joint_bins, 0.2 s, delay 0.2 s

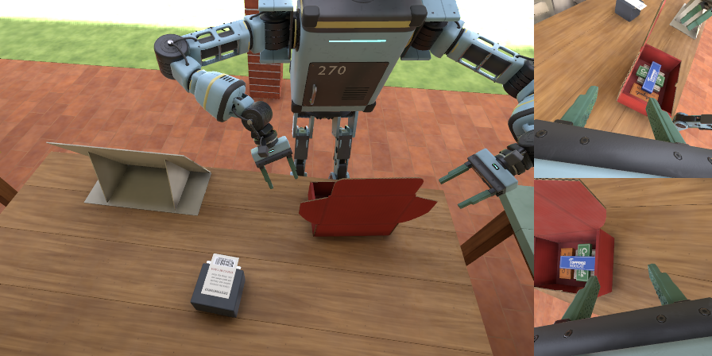R joints 109 67 -110 126 64 -45 58, 451 -227 169, 43 36 -83, 26 -93 -27, 70. L joints 87 56 -73 89 122 -57 -55, 551 221 238, 19 -77 -61, -96 -27 4, 70. Torso joints 481. Base. Camera 990 -275 867, -62 0 -79, 1 100 0

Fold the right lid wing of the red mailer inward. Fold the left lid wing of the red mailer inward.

131 131 127 118 154 144 76 163 128 128 128 128 128 128 128 163 128 128 128 128
